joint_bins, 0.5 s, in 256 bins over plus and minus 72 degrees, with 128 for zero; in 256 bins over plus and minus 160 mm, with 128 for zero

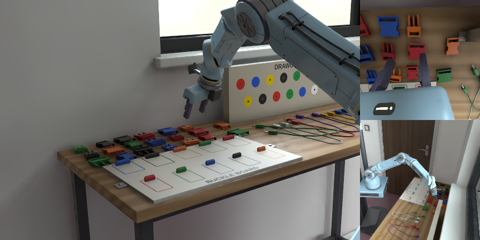R joints 11 54 -32 68 31 47 124, 715 -318 879, 43 -18 -89, -19 -98 11, 54. Torso joints 429. Base. Camera -1 738 1160, 58 -78 -24, -80 -60 -3

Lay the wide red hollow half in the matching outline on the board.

131 135 126 123 139 125 145 191 128 128 128 128
